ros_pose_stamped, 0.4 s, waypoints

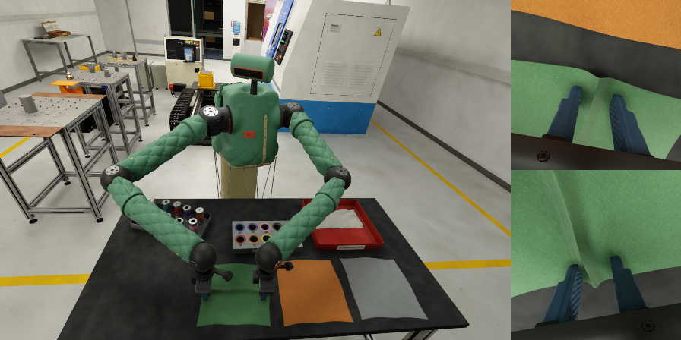R 801 -417 864, 0 0 -100, 96 -30 0, 31. L 864 -215 864, 0 0 -100, 95 -30 0, 31. Base. Camera 1300 -473 1747, -77 32 -56, 34 94 7
right_pose: {position: {x: 0.8013, y: -0.4173, z: 0.8635}, orientation: {x: -0.805, y: -0.594, z: -0.002, w: 0.001}}
right_gripper: {position: 0.0312}
left_pose: {position: {x: 0.8636, y: -0.2154, z: 0.8635}, orientation: {x: 0.807, y: 0.591, z: 0.001, w: 0.000}}
left_gripper: {position: 0.0310}
base: {forward: 0.0000, left: 0.0000, turn_left: 0.000}

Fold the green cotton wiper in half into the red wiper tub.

right_pose: {position: {x: 0.8003, y: -0.4175, z: 0.8596}, orientation: {x: -0.805, y: -0.594, z: -0.001, w: 0.001}}
right_gripper: {position: 0.0242}
left_pose: {position: {x: 0.8642, y: -0.2157, z: 0.8607}, orientation: {x: 0.807, y: 0.591, z: -0.003, w: 0.000}}
left_gripper: {position: 0.0239}
